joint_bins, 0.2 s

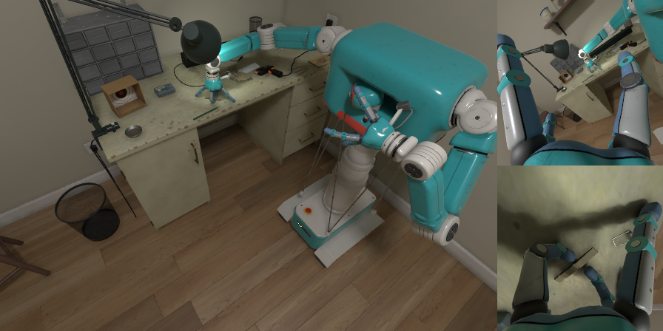R joints 18 75 -17 80 76 -85 -42, 400 -605 749, -1 0 -100, 74 68 -1, 22, tips 0 -18 111, 94 0 111, 0 17 111, -96 0 109. L joints 34 24 -2 135 -87 70 -97, 342 65 1074, 5 -100 -7, -99 -6 13, 126, tips 0 73 123, 97 0 108, 0 -73 123, -97 0 108. Torso joints 354. Camera 881 372 1540, -37 -52 -77, -82 57 1

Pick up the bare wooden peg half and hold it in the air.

128 128 128 128 128 128 128 44 128 130 128 127 128 129 128 126 128 128 128 128 128 128 128 128 128 128 128 255 128 128 128 128 128 128 128 128 128 128 128 128 128
